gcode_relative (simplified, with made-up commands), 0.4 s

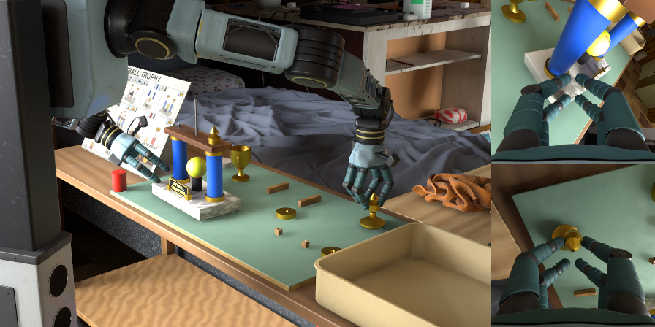R 407 -561 76, 0 -1 -100, -74 68 0, 22, tips 19 -19 131, 19 19 131, -19 10 129, -19 -12 129. L 442 -41 72, -7 -87 -50, -85 -21 49, 5, tips 19 11 131, 19 -10 131, -19 -11 131, -19 11 131. Base. Camera -1089 -791 654, 90 31 -31, 32 -95 0

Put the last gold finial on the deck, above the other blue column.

T1 G91 G1 X44.8 Y76.3 Z36.9 A-0.1 B0.1 C1.2 S6.7
T1 M100 (thumb) 0.0 -1.3 0.2
T1 M100 (index) 0.0 2.2 0.2
T1 M100 (middle) 0.0 1.1 0.1
T1 M100 (ring) 0.0 -1.6 0.5
T2 G91 G1 X0.0 Y0.0 Z0.0 A0.0 B0.0 C0.0 S5.2
